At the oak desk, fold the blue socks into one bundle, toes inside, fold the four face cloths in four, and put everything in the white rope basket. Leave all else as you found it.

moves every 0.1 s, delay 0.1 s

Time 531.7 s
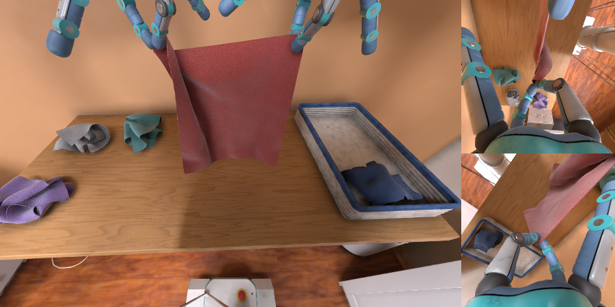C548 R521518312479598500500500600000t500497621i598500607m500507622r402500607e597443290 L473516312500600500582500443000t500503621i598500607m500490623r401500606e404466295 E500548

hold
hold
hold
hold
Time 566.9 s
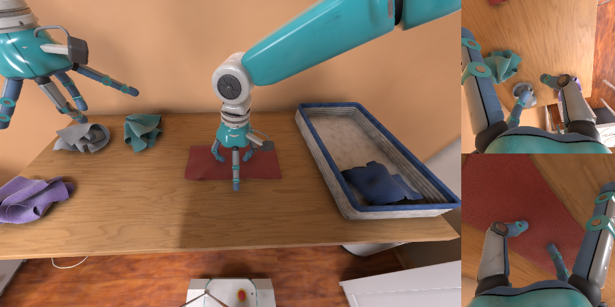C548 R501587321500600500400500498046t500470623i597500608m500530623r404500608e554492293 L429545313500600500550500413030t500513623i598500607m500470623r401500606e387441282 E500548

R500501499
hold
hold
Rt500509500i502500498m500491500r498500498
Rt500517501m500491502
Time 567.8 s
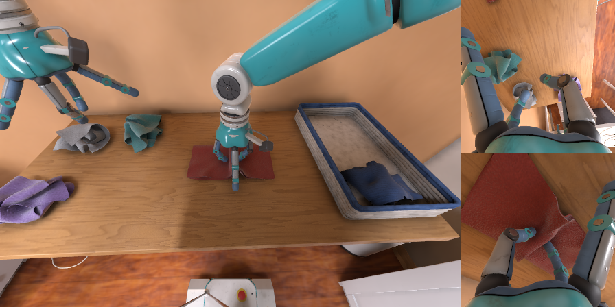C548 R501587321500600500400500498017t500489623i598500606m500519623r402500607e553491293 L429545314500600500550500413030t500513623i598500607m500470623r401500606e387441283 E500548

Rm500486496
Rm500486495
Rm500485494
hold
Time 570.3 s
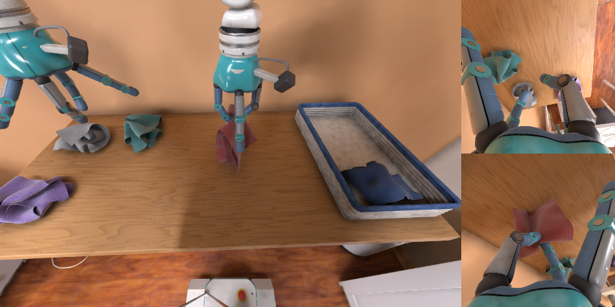C548 R502554321500600500400500498001t500496621i599500606m500510623r402500607e562468299 L429545313500600500550500413030t500513623i598500607m500470623r401500606e387441282 E500548

hold
hold
hold
hold
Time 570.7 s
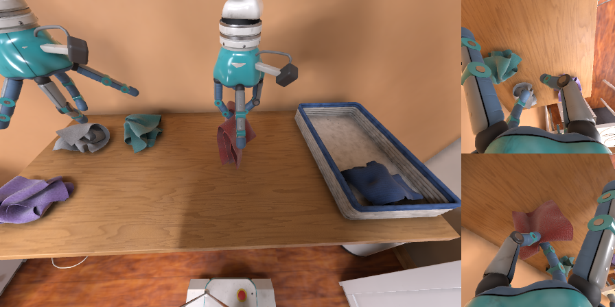C548 R502552321500600500400500498001t500496621i599500606m500510623r402500607e563466299 L429545313500600500550500413030t500513623i598500607m500470623r401500606e387441282 E500548

hold
hold
hold
hold
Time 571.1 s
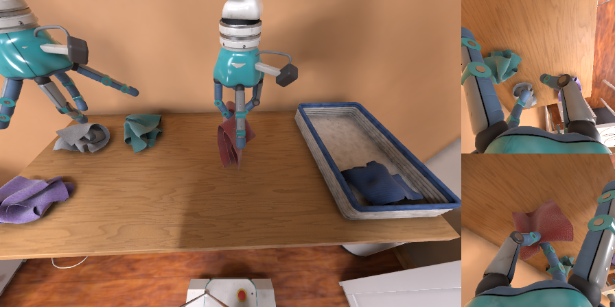C548 R502552321500600500400500498001t500496621i599500606m500510623r402500607e563466299 L429545313500600500550500413030t500513623i598500607m500470623r401500606e387441282 E500548

hold
hold
hold
hold
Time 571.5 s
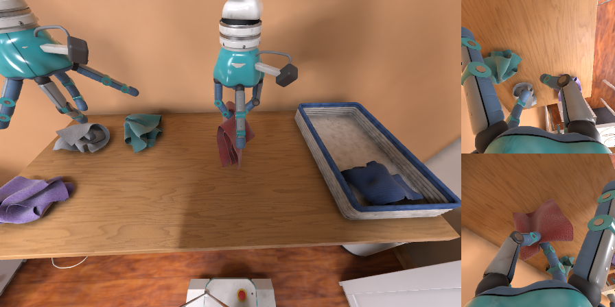C548 R502552321500600500400500498001t500496621i599500606m500510623r402500607e563466299 L429545313500600500550500413030t500513623i598500607m500470623r401500606e387441282 E500548

hold
hold
hold
hold
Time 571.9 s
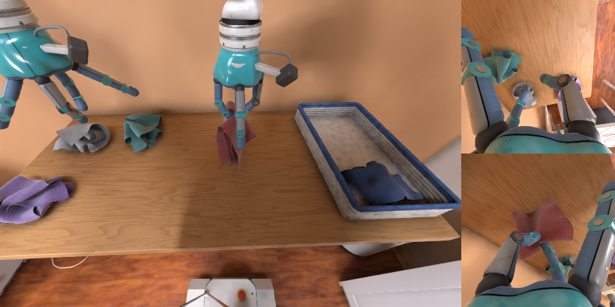C548 R502552321500600500400500498001t500496621i599500606m500510623r402500607e563466299 L429545313500600500550500413030t500513623i598500607m500470623r401500606e387441282 E500548

R504495500501497500500
R508492500501494500500
R513489501500492500500
R517487501500490500500e515488500
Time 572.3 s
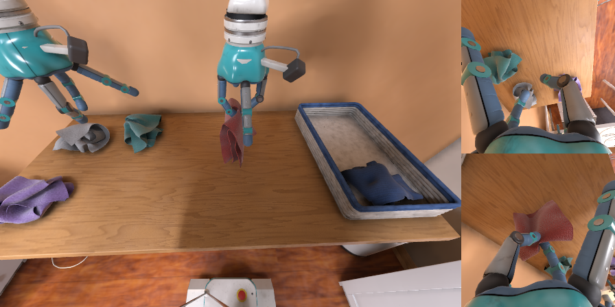C548 R506550321500600500400500490001t500496621i599500606m500510623r402500607e567464299 L429545313500600500550500413030t500513623i598500607m500470623r401500606e387441282 E500548

R520485503500488500500
R522485504500486500500
R524486504500485500500
R524488504500485499500
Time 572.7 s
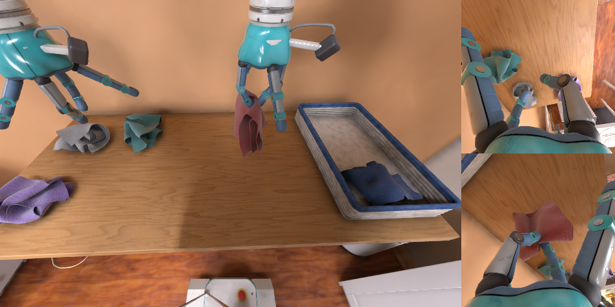C548 R515544323500600501405500470001t500496621i599500606m500510623r402500607e576459298 L429545314500600500550500413030t500513623i598500607m500470623r401500606e387441282 E500548

R524492505500486499500
R524495506500486499500
R525496507501487499500
R525497507502488500500
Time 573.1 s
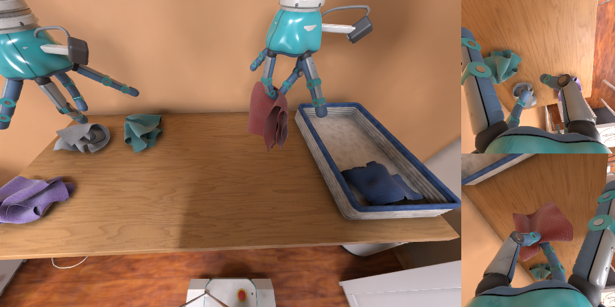C548 R524542326501600501412501453001t500496621i599500606m500510623r402500607e582458297 L429545313500600500550500413030t500513623i598500607m500470623r401500606e387441282 E500548

R525498508502488500500e518496495
R525498508501487499500e516496495
R525497509502487499500e516498495
R526497510502488499500e517498494
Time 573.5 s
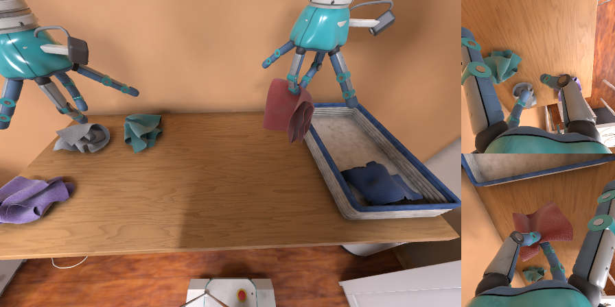C548 R535542330501600503423503437001t500496621i599500606m500510623r402500607e590457295 L429545313500600500550500413030t500513623i598500607m500470623r401500606e387441282 E500548

R526497510502488499500
R525498511501488499500
R525498511501487499500
R525498511502487499500
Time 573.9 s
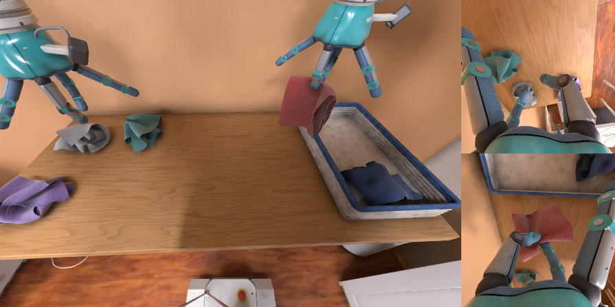C548 R546541335501600505436505424001t500496621i599500606m500510623r402500607e597457292 L429545313500600500550500413030t500513623i598500607m500470623r401500606e387441283 E500548

R525498512502488499500
R525498512502488499500
R523498511502487499500
R523498511502487499500
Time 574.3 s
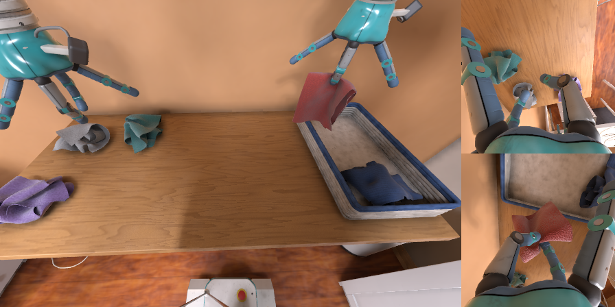C548 R558541340501600508451508413001t500496621i599500606m500510623r402500607e603458290 L429545313500600500550500413030t500513623i598500607m500470623r401500606e387441282 E500548

R523499512503487499500
R523501512505487498500e508499495
R522503512505486497500
R522504513505486497500
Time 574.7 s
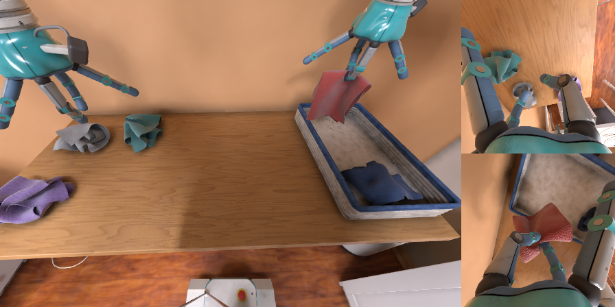C548 R568542346501599514470513405001t500496621i599500606m500510623r402500607e608458287 L429545313500600500550500413030t500513623i598500607m500470623r401500606e387441282 E500548

R522506513505486498500
R521506513505487498500
R519506512504488498500
R516505511504489498500
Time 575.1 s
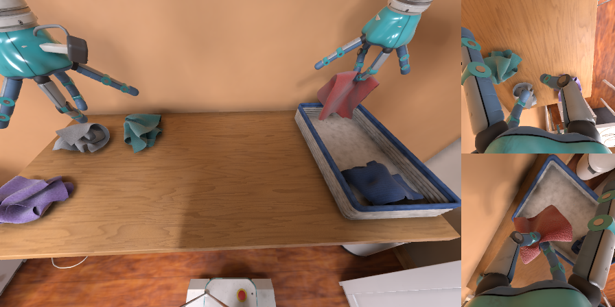C548 R577545352501598520491520403001t500496621i599500606m500510623r402500607e611461286 L429545313500600500550500413030t500513623i598500607m500470623r401500606e387441282 E500548

R512504509504492498500
R509503506503494499500
R505501502
hold
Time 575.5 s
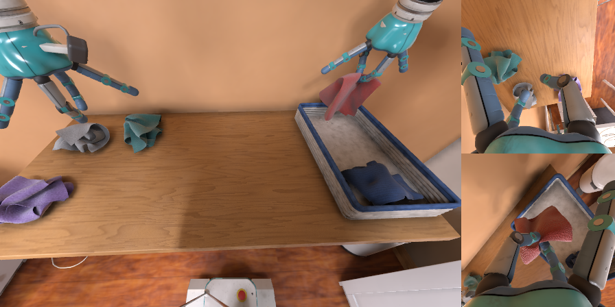C548 R582547356500597525503525403001t500496621i599500606m500510623r402500607e612463285 L429545313500600500550500413030t500513623i598500607m500470623r401500606e387441282 E500548

R500498499
hold
hold
hold
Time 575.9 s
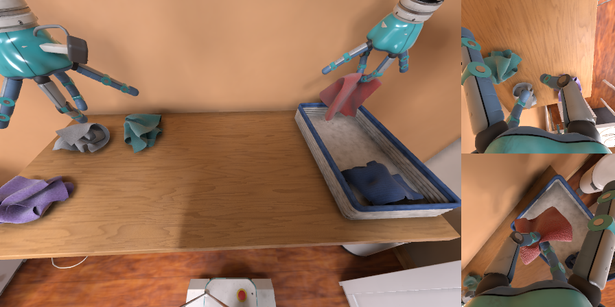C548 R582547356500597525502525403001t500496621i599500606m500510623r402500607e612464285 L429545313500600500550500413030t500513623i598500607m500470623r401500606e387441282 E500548

hold
hold
hold
hold
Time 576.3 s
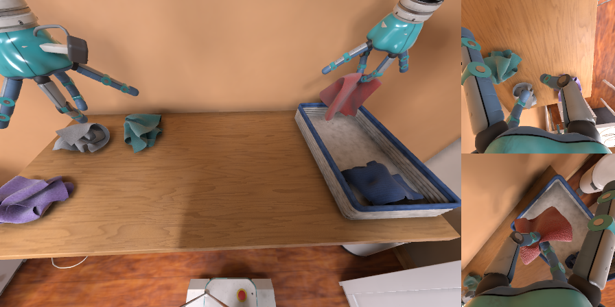C548 R582547356500597525502525403001t500496621i599500606m500510623r402500607e612464285 L429545313500600500550500413030t500513623i598500607m500470623r401500606e387441282 E500548

hold
hold
hold
hold
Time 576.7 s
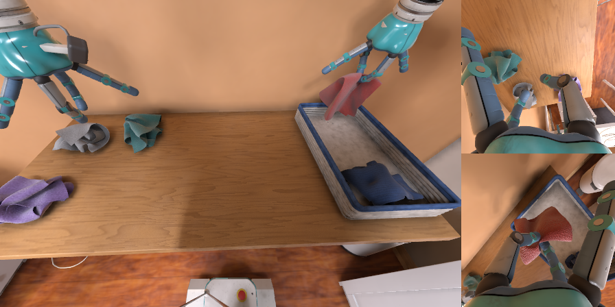C548 R582547356500597525502525403001t500496621i599500606m500510623r402500607e612464285 L429545313500600500550500413030t500513623i598500607m500470623r401500606e387441282 E500548

hold
Ri491500507r508500507
Ri482500513r519500514
Ri481500513r519500513
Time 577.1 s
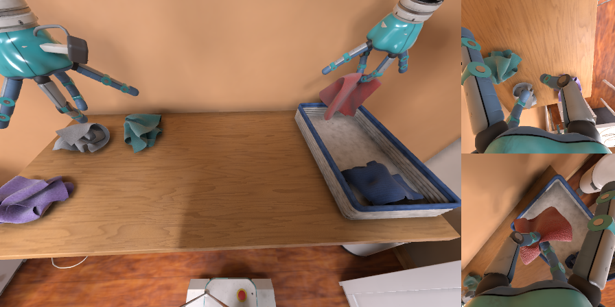C548 R582547356500597525502525403001t500496621i595500609m500510623r405500609e612464285 L429545313500600500550500413030t500513623i598500607m500470623r401500606e387441282 E500548

Ri484500510r516500510
hold
hold
hold
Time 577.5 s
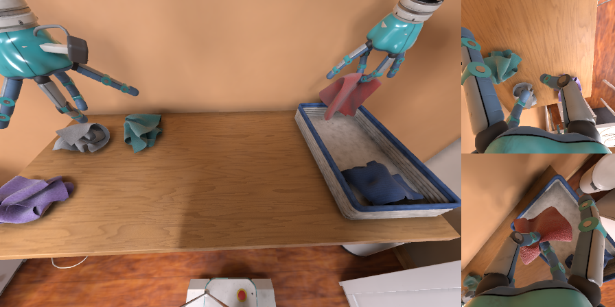C548 R582547356500597525502525403001t500496621i577500621m500510623r422500621e612464285 L429545313500600500550500413030t500513623i598500607m500470623r401500606e387441282 E500548

hold
Rr501500500
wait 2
R500501499
R500503500
R500506500
R501508500499499500500
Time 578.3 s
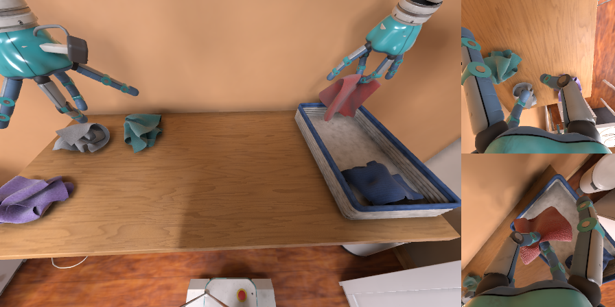C548 R582548356500597525502525403001t500496621i576500622m500510623r424500622e612464285 L429545313500600500550500413030t500513623i598500607m500470623r401500606e387441282 E500548

R501509499
R501510499500500499500
R500511499
R500511498
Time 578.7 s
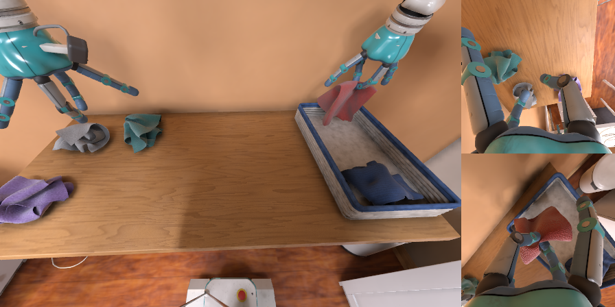C548 R583553357500597524503524403001t500496621i576500622m500510623r424500622e611467286 L429545313500600500550500413030t500513623i598500607m500470623r401500606e387441282 E500548

R500510496501500500500
R501510494e500502500
R501509492502500500500
R499508491
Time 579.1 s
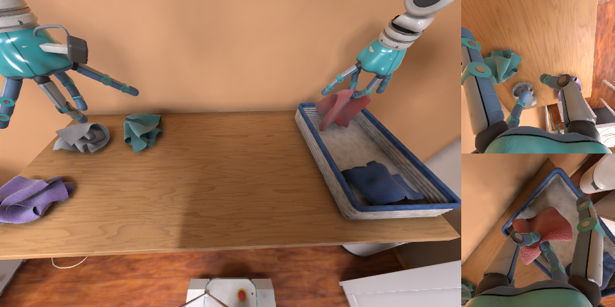C548 R583558355501597525503525403001t500496621i576500622m500510623r424500622e610470286 L429545313500600500550500413030t500513623i598500607m500470623r401500606e387441282 E500548

R500509489501500501500
R500509490501500501500
R501508490502500500500
R500508490503500500500
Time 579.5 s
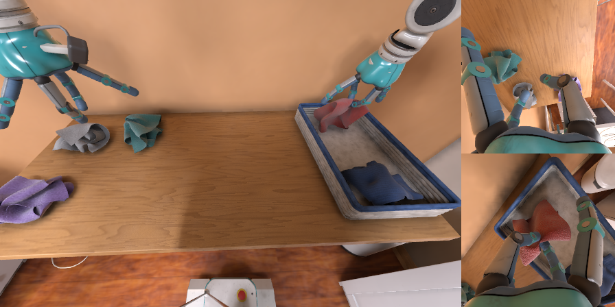C548 R583563352500596527503527404001t500496621i576500622m500510623r424500622e612471285 L429545313500600500550500413030t500513623i598500607m500470623r401500606e387441282 E500548

R500508490503500500500
R500508490503500500500
R500508490504500500500
R500507489504500500500
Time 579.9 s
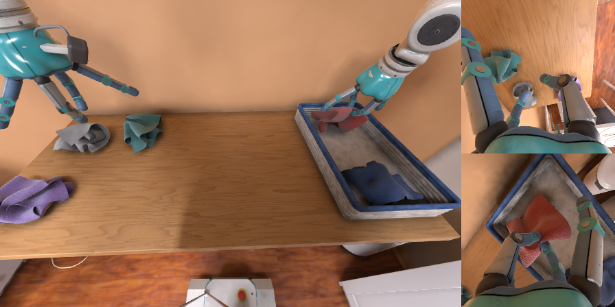C548 R583567348500595531503531405001t500496621i576500622m500510623r424500622e615472283 L429545313500600500550500413030t500513623i598500607m500470623r401500606e387441282 E500548

R501507489503500500500
R501507489503500500500
R500507489504500500500
R500507489504500500500
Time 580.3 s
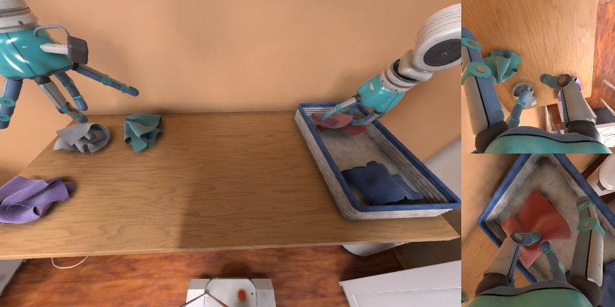C548 R583570343500593536503536407001t500496621i576500622m500510623r424500622e617473281 L429545313500600500550500413030t500513623i598500607m500470623r401500606e387441282 E500548

R500507489504500500500
R501506488504500500500e505505495
R501506488504500500500
R500507489504500500500
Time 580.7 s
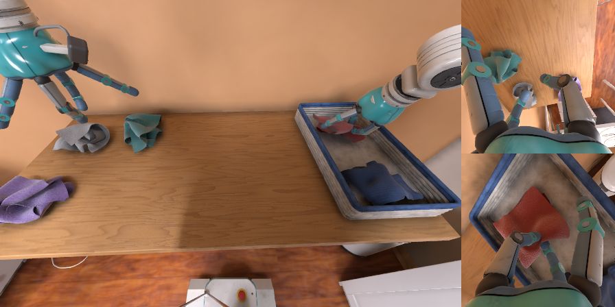C548 R583574339500591541503541409001t500496621i576500622m500510623r424500622e620476278 L429545313500600500550500413030t500513623i598500607m500470623r401500606e387441282 E500548

R500507489504500500500
R501506489504500500500
R500506488504500500500
R500506488504500500500
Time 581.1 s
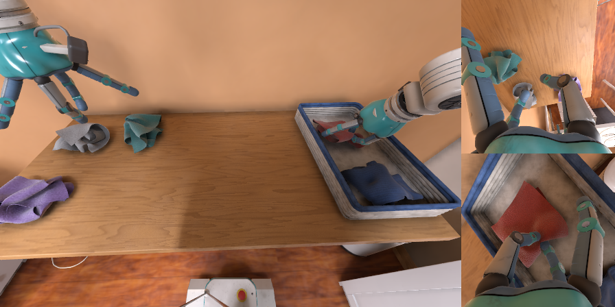C548 R583578334500588547503547412001t500496621i576500622m500510623r424500622e623481274 L429545313500600500550500413030t500513623i598500607m500470623r401500606e387441282 E500548

R500505489503500500500
R500504491503500500500
R500502493503500500500
R501501494
